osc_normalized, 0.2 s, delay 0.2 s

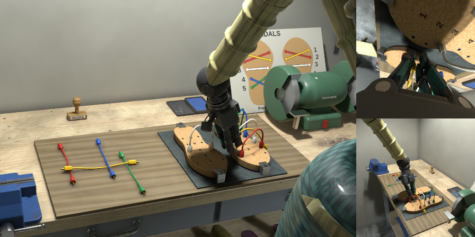R 683 -345 928, -5 -42 -91, 99 -12 0, 13. Camera -190 627 1652, 67 -58 -46, -62 -78 8

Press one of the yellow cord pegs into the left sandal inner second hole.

[0.007, -0.001, -0.015, 0.000, 0.000, 0.000, 1.00]
